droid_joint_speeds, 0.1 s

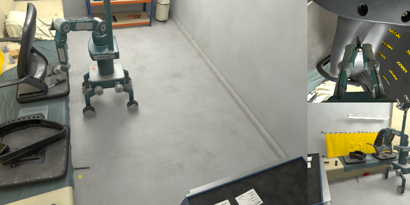R joints -38 64 110 51 -54 57, 520 227 277, 84 -15 -52, 54 38 75, 10. Base. Camera 48 1767 1569, -23 -62 -75, -96 25 9

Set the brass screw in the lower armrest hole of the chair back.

[-0.01, 0.26, -0.51, 0.16, 0.14, -0.25, 0.90, 0.000, 0.000, 0.00]
